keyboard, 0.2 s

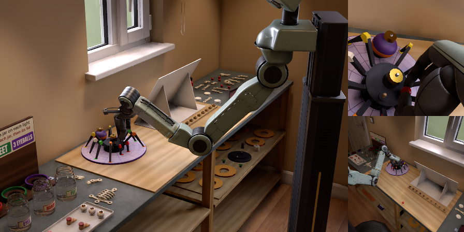R -229 909 2001, -1 100 -1, -25 1 97, 4, tips 23 39 128, 24 69 131, 8 54 76, -14 52 67. Base. Camera 979, 0 37 93, 100 -1 0

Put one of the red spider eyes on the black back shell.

> d1 f3 w1 x4
